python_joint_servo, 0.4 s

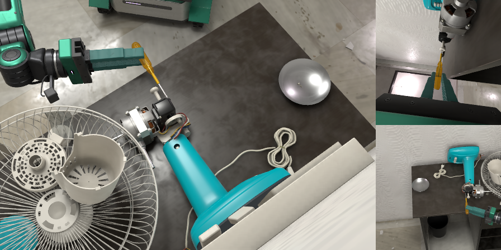R joints 28 94 70 57 -38 75 20, 951 175 53, -29 96 -4, 1 -4 -100, 20. Camera 1404 372 901, -34 -6 -94, -17 98 0
arm.servo_j([0.486, 1.645, 1.222, 0.987, -0.670, 1.313, 0.349])
arm.gripper.move(0.020)

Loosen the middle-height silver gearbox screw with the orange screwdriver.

arm.servo_j([0.486, 1.692, 1.261, 0.973, -0.691, 1.322, 0.391])
arm.gripper.move(0.000)
